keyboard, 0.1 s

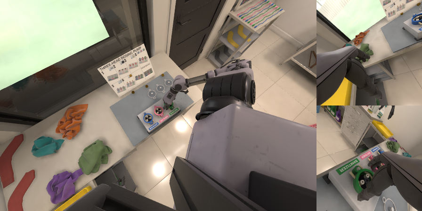R 91 825 287, -1 100 1, -59 0 -81, 87, tips 15 -5 125, 25 97 125, 5 97 125, -11 40 65, -27 38 59. L -164 709 -250, 0 100 0, 78 0 -63, 96, tips 15 12 123, 26 -105 124, 5 -106 125, -16 -106 122, -40 -102 103. Base. Camera 1732, 0 95 31, 100 0 0

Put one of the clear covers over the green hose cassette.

R> a4 r12 w10 e1 x8 thumb 0 4 0 index -1 -3 0 middle 0 -3 0
